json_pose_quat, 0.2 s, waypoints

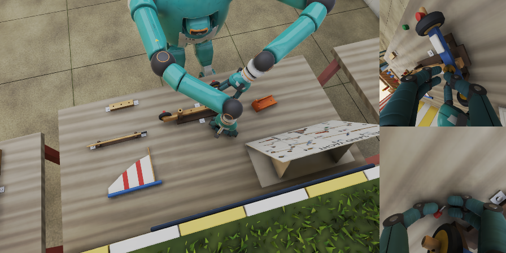R 621 -28 799, -6 -1 -100, -73 -68 5, 16, tips 0 -17 128, 12 16 130, -12 16 130. L 509 -6 890, 2 -58 -82, 51 71 -49, 3, tips 0 10 145, 12 -10 147, -12 -10 147. Base. Camera 940 -260 1715, -38 10 -92, 26 97 0
{"right": {"position": [0.621, -0.028, 0.799], "rotation": [0.014, 0.917, -0.398, -0.025], "gripper": 0.016, "thumb": [0.000, -0.017, 0.128], "index": [0.012, 0.016, 0.130], "middle": [-0.012, 0.016, 0.130]}, "left": {"position": [0.509, -0.006, 0.890], "rotation": [0.088, 0.252, 0.919, -0.290], "gripper": 0.003, "thumb": [0.000, 0.010, 0.145], "index": [0.012, -0.010, 0.147], "middle": [-0.012, -0.010, 0.147]}, "base": [0.000, 0.000, 0.000]}

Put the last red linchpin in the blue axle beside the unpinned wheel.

{"right": {"rotation": [0.015, 0.917, -0.398, -0.026], "thumb": [0.000, -0.018, 0.129]}, "left": {"position": [0.505, -0.006, 0.879], "rotation": [0.080, 0.255, 0.918, -0.293], "gripper": 0.016, "thumb": [0.000, 0.022, 0.149]}, "base": [0.001, 0.000, 0.000]}
